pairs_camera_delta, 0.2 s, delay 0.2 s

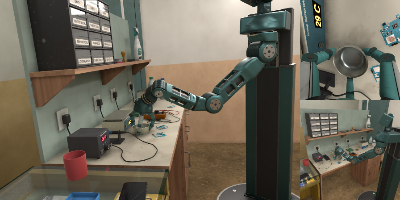R -47 142 1145, -14 93 34, 79 32 -52, 74, tips 0 -47 152, 39 22 152, -38 22 152. Camera 1149, -8 -98 -18

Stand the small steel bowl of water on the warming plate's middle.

position x=-3 y=-23 z=-3 rotation rx=-0.1 ry=-3.6 rz=-0.2 grip=-15 thumb thumb_x=+0 thumb_y=+5 thumb_z=+0 index index_x=-9 index_y=-5 index_z=-2 middle middle_x=+9 middle_y=-5 middle_z=-2
